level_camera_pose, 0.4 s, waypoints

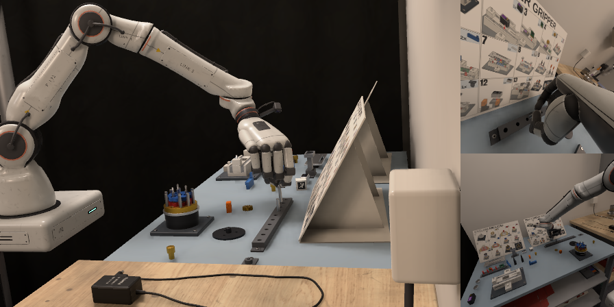R 93 359 1341, 6 99 -11, 41 -12 -91, 0, tips 25 54 154, 27 77 157, 9 62 92, -14 58 82, -31 59 74. Base. Camera 424, -2 19 98, 100 9 0
R523590585506599489541488409000t500500500i500500500m500500500r500500500l500500500 B500500500

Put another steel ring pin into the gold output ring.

R517579585501599487500487401001t501506497i501495497m500501498r500502498l500501499
